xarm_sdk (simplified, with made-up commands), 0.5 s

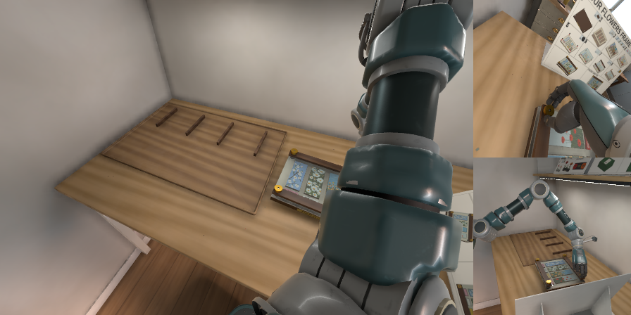R 138 -655 67, -1 0 -100, -98 -20 1, 21, tips 13 28 124, 24 63 125, 6 65 125, -9 40 58, -22 40 53. Base. Head -38 46. Camera 115 -55 557, 55 -42 -72, -61 -79 0
arm.set_servo_cartesian([138.0, -654.5, 66.8, 179.6, -0.2, -78.7])
arm.set_gripper_position(185)
arm.move_thumb(13.2, 28.3, 124.4)
arm.move_index(23.9, 63.5, 124.9)
arm.move_middle(5.9, 64.9, 125.1)
arm.move_ring(-9.5, 39.9, 58.5)
arm.move_little(-21.7, 39.9, 52.7)
base.move(0.0, 0.0, 0.0)
head.move(-37.9, 46.1)

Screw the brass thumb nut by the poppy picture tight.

arm.set_servo_cartesian([137.6, -654.5, 66.1, 179.7, 0.0, -78.6])
arm.set_gripper_position(276)
arm.move_thumb(14.5, 23.0, 124.4)
arm.move_index(23.8, 69.7, 125.1)
arm.move_middle(5.9, 69.1, 125.0)
arm.move_ring(-9.5, 39.8, 61.0)
arm.move_little(-21.6, 39.8, 56.0)
base.move(0.1, 0.0, 0.0)
